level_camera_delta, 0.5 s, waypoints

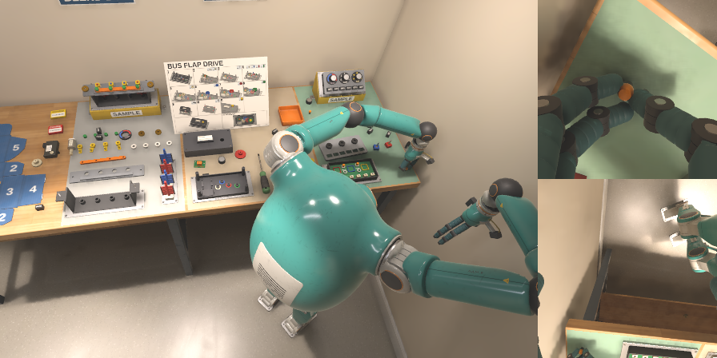R 676 972 480, 0 100 0, -93 0 -38, 126, tips 0 -75 146, 12 74 147, -12 74 147. L 678 1186 875, 7 100 2, -75 6 -65, 0, tips 0 10 145, 12 -12 147, -12 -2 144. Base. Camera 1217, 7 83 55, 100 -8 0

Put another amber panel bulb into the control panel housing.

R500500500 L467448491500471500500t500493497i500510496m500500499 B500500500
